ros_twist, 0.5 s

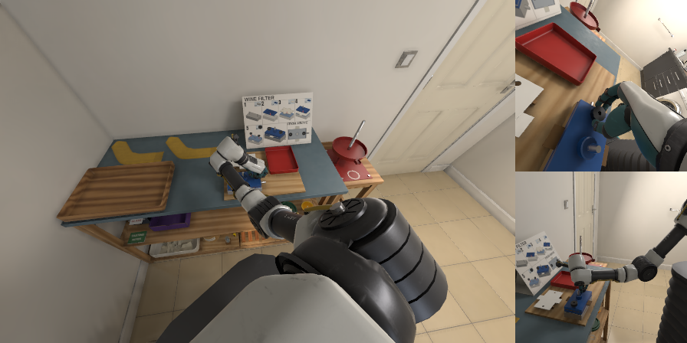R 450 -389 893, 0 0 -100, -60 -80 0, 24, tips 15 27 124, 24 67 125, 6 66 124, -10 40 63, -21 39 56. Base. Head -41 50. Camera 52 -54 1539, 49 -42 -77, -65 -76 0

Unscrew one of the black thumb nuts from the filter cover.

twist: {linear: {x: -0.002, y: 0.000, z: -0.001}, angular: {x: 0.01, y: 0.01, z: 1.77}}
gripper: {position: 0.009}
thumb: {thumb_x: 0.000, thumb_y: 0.000, thumb_z: 0.000}
index: {index_x: 0.000, index_y: -0.004, index_z: -0.001}
middle: {middle_x: 0.000, middle_y: -0.002, middle_z: 0.000}
ring: {ring_x: 0.000, ring_y: 0.001, ring_z: -0.010}
little: {little_x: 0.001, little_y: 0.001, little_z: -0.007}
cmd_vel: {linear: {x: 0.000, y: 0.000}, angular: {z: 0.000}}
head: {pan: 0.00, tilt: 0.00}
